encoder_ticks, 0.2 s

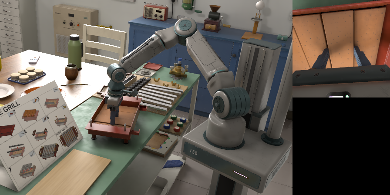R joints -63 -57 -119 107 -61 56 32, 196 -476 70, 0 0 -100, 86 51 0, 62. Torso joints 501. Base. Camera 1155 413 802, -72 -54 -43, -63 78 7
1327,1401,690,3269,1349,2685,2416,62,501,0,0,2048

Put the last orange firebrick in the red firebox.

1326,1400,689,3268,1349,2685,2415,74,501,0,0,2048
